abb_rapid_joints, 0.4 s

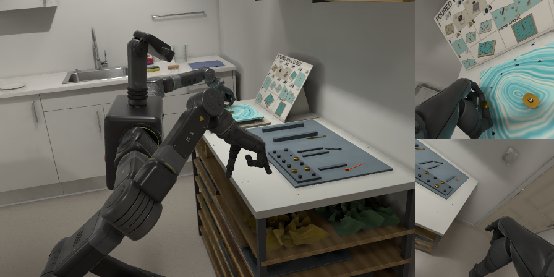R joints 129 91 -82 135 92 -92 44, 339 -337 186, 0 0 -100, 100 0 0, 65, tips 15 -9 124, 15 99 126, 7 44 74, -10 40 66, -21 39 60. L joints 95 92 -85 65 86 -55 5, 414 748 42, 1 0 -100, -86 -51 0, 6, tips 17 -32 106, 18 -61 108, 6 -45 63, -10 -43 56, -22 -42 51. Torso joints 208. Base. Camera 181 -1267 645, 5 93 -36, 99 -9 -7
T_ROB_R: MoveAbsJ [129.3,90.7,-82.0,134.9,92.5,-92.0,44.5], vmax, fine, tool0;
T_ROB_R: g_MoveTo 64.9;
T_ROB_R: Set_thumb [15.4,-8.8,124.1];
T_ROB_R: Set_index [15.0,98.5,125.9];
T_ROB_R: Set_middle [6.5,43.6,74.4];
T_ROB_R: Set_ring [-9.6,40.3,65.7];
T_ROB_R: Set_little [-21.4,39.3,59.6];
T_ROB_L: MoveAbsJ [94.7,91.8,-84.6,64.9,86.3,-55.4,4.5], vmax, fine, tool0;
T_ROB_L: g_MoveTo 5.8;
T_ROB_L: Set_thumb [17.4,-31.8,106.5];
T_ROB_L: Set_index [18.4,-60.6,107.9];
T_ROB_L: Set_middle [6.0,-44.6,63.3];
T_ROB_L: Set_ring [-10.0,-43.3,55.6];
T_ROB_L: Set_little [-21.9,-42.0,51.0];
Set_torso [208.5];
Set_base [0.0,0.0,0.0];

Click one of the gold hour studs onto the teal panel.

T_ROB_R: g_MoveTo 64.6;
T_ROB_R: Set_thumb [15.3,-8.9,124.3];
T_ROB_R: Set_index [14.9,102.5,125.0];
T_ROB_R: Set_middle [6.6,43.7,73.7];
T_ROB_R: Set_ring [-9.7,40.3,65.1];
T_ROB_R: Set_little [-21.2,39.4,59.6];
T_ROB_L: MoveAbsJ [94.2,92.0,-85.1,65.1,86.6,-54.5,4.7], vmax, fine, tool0;
T_ROB_L: g_MoveTo 0.0;
T_ROB_L: Set_thumb [17.8,-38.2,103.6];
T_ROB_L: Set_index [20.0,-51.6,102.9];
T_ROB_L: Set_middle [6.0,-44.7,63.2];
T_ROB_L: Set_ring [-10.1,-43.6,55.4];
T_ROB_L: Set_little [-21.1,-41.1,50.9];
Set_base [0.0,-0.1,0.0];
